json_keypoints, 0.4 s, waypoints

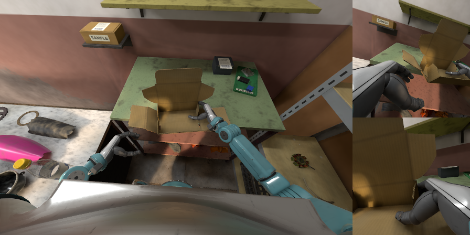R 523 -58 815, 27 79 -54, 95 -14 28, 55, tips 26 14 124, 22 84 125, 4 84 125. L 311 191 840, 27 -79 -55, -95 -32 0, 59, tips 15 -10 124, 21 -84 126, 4 -84 125. Base. Head 4 57. Camera 141 5 1339, 54 4 -84, 7 -100 0
{"right": {"points": [490.5, -153.5, 880.5, 487.6, -53.1, 805.0, 558.9, -63.3, 825.7], "thumb": [26.1, 14.1, 124.3], "index": [21.6, 84.0, 125.0], "middle": [4.0, 84.1, 125.2]}, "left": {"points": [279.1, 286.3, 905.5, 273.7, 178.3, 839.9, 348.9, 203.8, 839.8], "thumb": [15.1, -9.9, 124.3], "index": [21.5, -84.4, 125.7], "middle": [4.2, -84.1, 125.0]}, "base": [0.0, 0.0, 0.000], "head": [0.070, 0.998]}

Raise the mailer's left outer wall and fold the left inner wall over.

{"right": {"points": [489.6, -153.5, 874.9, 483.4, -53.6, 797.2, 560.5, -64.2, 819.6], "thumb": [15.3, 8.1, 124.6], "index": [21.5, 83.2, 125.0], "middle": [4.0, 83.5, 125.2]}, "left": {"points": [275.5, 260.8, 904.3, 250.9, 158.1, 834.7, 329.8, 170.1, 834.8], "thumb": [15.0, -9.8, 124.3], "index": [21.5, -84.2, 125.7], "middle": [4.5, -84.8, 124.6]}, "base": [0.1, -0.1, 0.000]}
